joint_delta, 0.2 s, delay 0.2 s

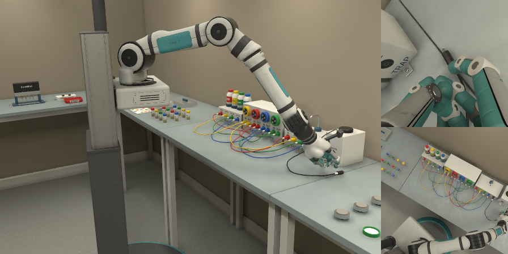R joints 35 69 76 89 24 61, 724 -339 43, 65 4 -75, -75 -3 -66, 17, tips 0 30 94, 21 -7 147, -2 -7 133, 7 -10 111, -21 -7 147. Torso joints 767. Base. Camera -125 -1477 578, 25 93 -27, 96 -27 -3

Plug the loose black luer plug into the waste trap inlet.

R506508484474488536504t500498506i500500500m499500499r505493482l500500500 B500500500
